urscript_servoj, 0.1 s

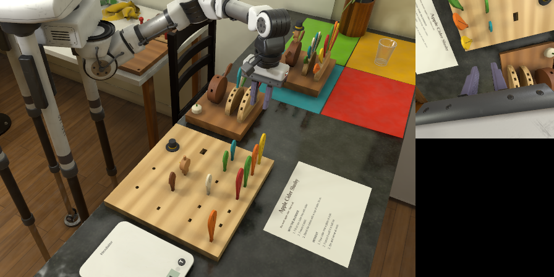R joints -23 116 83 76 61 99 55, 757 -199 195, -4 -8 -100, -92 39 0, 26. Torso joints 687. Base. Camera 691 -1056 844, -6 73 -68, 99 10 2
servoj([-0.4068, 2.0242, 1.4514, 1.3335, 1.0722, 1.7323, 0.9580])
rq_move(195)
set_torso([0.687])
set_base([0.000, 0.000, 0.0000])

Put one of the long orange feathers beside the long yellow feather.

servoj([-0.2163, 2.0601, 1.5590, 1.2504, 1.1502, 1.7757, 0.9040])
